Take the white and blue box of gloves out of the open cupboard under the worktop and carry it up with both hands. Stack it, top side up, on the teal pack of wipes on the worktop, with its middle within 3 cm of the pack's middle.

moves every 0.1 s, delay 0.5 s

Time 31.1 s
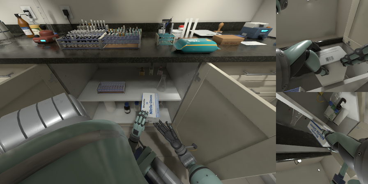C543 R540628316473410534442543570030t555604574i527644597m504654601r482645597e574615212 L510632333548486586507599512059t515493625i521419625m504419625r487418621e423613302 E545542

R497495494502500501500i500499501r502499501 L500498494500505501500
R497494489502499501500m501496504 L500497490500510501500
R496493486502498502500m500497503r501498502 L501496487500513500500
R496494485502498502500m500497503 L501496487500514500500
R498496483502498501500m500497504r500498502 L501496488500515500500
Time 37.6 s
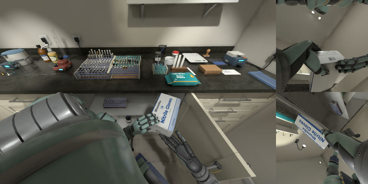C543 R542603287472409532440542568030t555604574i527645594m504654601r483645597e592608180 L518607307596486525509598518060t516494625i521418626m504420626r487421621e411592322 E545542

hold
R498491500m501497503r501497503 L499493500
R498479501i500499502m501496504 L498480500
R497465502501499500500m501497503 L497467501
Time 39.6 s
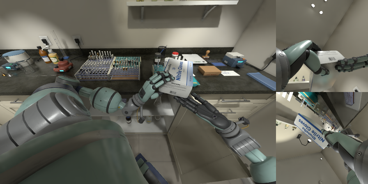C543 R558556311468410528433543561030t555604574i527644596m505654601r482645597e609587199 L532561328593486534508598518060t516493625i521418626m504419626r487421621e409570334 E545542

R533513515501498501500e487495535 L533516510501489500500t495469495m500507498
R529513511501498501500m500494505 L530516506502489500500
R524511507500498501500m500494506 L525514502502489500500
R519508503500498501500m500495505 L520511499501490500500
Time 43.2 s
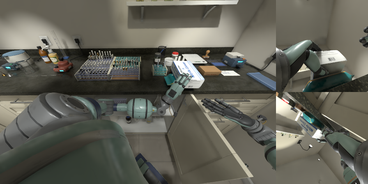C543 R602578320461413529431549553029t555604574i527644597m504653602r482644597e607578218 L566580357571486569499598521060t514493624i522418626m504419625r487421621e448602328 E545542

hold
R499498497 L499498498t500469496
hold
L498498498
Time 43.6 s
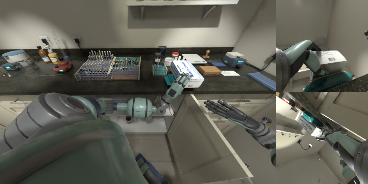C543 R602578318461413529431549553029t555604574i527644597m504654602r482644597e609578215 L566580357570486570499598521060t514494624i522418626m504419625r488421621e448601328 E545542

hold
L499498498
Lt500475497i500514498m500505499r500504500
Lt500490500i500505500m500502500r500501500
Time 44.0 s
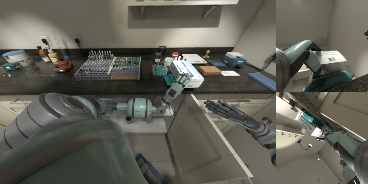C543 R603578317461413529431549553029t555604574i527644597m504654602r482644597e609578215 L566580357570486570499598521060t514494624i522419626m504420625r488421621e448601328 E545542

R498498498 Lt500501500i500499500m500499500r500499500
hold
Li500499500m500499500r500499500
Lt499500500i500499500m500499500r500499500
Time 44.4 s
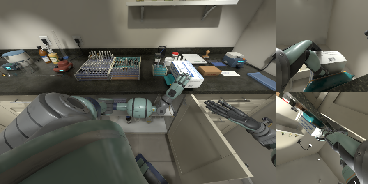C543 R603578317461413529431549553029t555604574i527644597m504654602r482644597e609578215 L566580357570486570499598521060t515494624i522419626m504420625r488421621e448601328 E545542

L499500499500500499500t499501500i500498500m500497500r500497500
Lt499505500i500492500m500492500r500492500
Lt500508500i500487499m500488500r500487500
Lt501508500m500488500r500487500
Lt501504500r500491500
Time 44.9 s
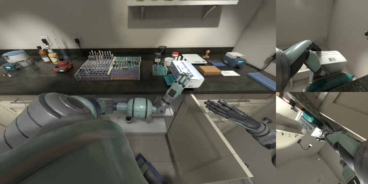C543 R603578317461413529431549553029t555604574i527644597m504654602r482644597e609578215 L566579357570486570499598521064t515497624i522417626m503418626r487420621e448601329 E545542

Lt500499500i499499500
L498499498
L492499492t500498500r500499500
L485498485m501500500
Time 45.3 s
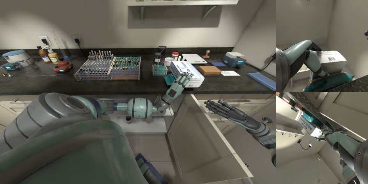C543 R603578317461413529431549553029t555604574i527644597m504654602r482644597e609578215 L566580357570485570499598521076t514501624i522409626m503411626r487412621e448602328 E545542

L478498476
L476497470
L479494464
L485491460
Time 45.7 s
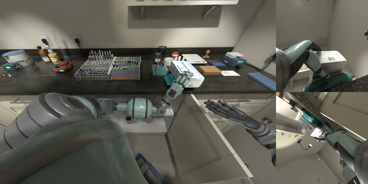C543 R603578317461413529431549553029t555604574i527644597m504654602r482644597e609578215 L566580357570485570499598521086t515504624i521403625m503403626r487403621e448602328 E545542

L491489459
L496487462
L498490475
hold
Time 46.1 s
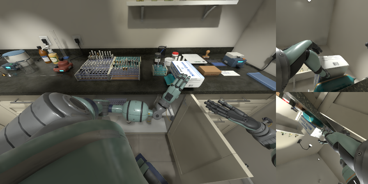C543 R603578317461413529431549553029t555604574i527644597m504654602r482644597e609578215 L559579348570486570499598521085t515503624i521403625m504403626r487403621e441602326 E545542

L499499498
hold
hold
hold
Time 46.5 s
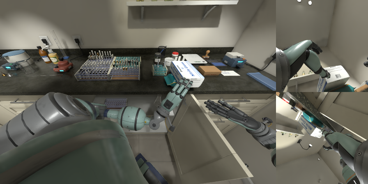C543 R603578317461413529431549553029t555604574i527644597m504654602r482644597e609578215 L554575332570486570499598521085t515503624i521403625m504403626r487403621e438606322 E545542

L500500499
hold
hold
hold
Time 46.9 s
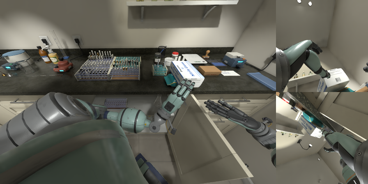C543 R603578317461413529431549553029t555604574i527644597m504654602r482644597e609578215 L554574330570486570499598521085t515503624i521403625m504403626r487403621e438606321 E545542

hold
hold
hold
hold
hold
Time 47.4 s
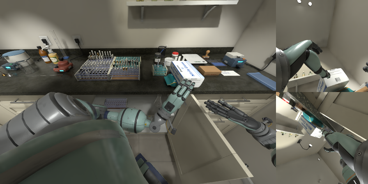C543 R603578317461413529431549553029t555604574i527644597m504654602r482644597e609577215 L554574330570486570499598521085t515503624i521403625m504403626r487403621e438607321 E545542

hold
hold
hold
hold
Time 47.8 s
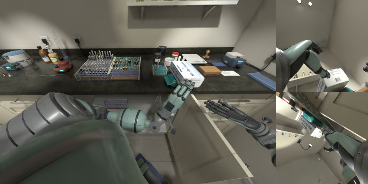C543 R603578317461413529431549553029t555604574i527644597m504654602r482644597e609578215 L554574330570486570499598521085t515503624i521403625m504403626r487403621e438607321 E545542

hold
hold
hold
hold
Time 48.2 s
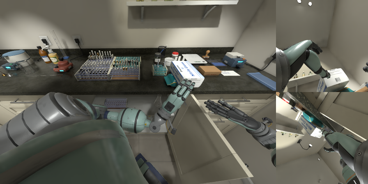C543 R603578317461413529431549553029t555604574i527644597m504654602r482644597e609578215 L554574330570486570499598521085t515503624i521403625m504403626r487403621e438607321 E545542

done
